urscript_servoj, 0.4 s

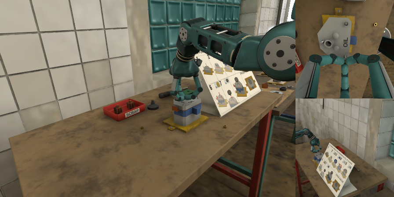R joints 9 17 89 -9 -67 -166, 539 -86 111, 0 0 -100, -93 37 0, 5, tips 0 -10 135, 10 6 135, -10 6 135. Torso joints 842. Base. Camera 100 351 346, 79 -51 -34, -56 -82 -8
servoj([0.1519, 0.3054, 1.5512, -0.1556, -1.1734, -2.9059])
rq_move(246)
set_thumb([0.000, -0.010, 0.135])
set_index([0.010, 0.006, 0.135])
set_middle([-0.010, 0.006, 0.135])
set_torso([0.842])
set_base([0.000, 0.000, 0.0000])

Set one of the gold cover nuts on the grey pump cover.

servoj([0.1554, 0.3020, 1.5355, -0.1309, -1.1488, -2.9431])
rq_move(255)
set_thumb([0.000, -0.005, 0.132])
set_index([0.001, 0.001, 0.129])
set_middle([-0.001, 0.001, 0.129])
set_base([0.000, 0.000, 0.0001])
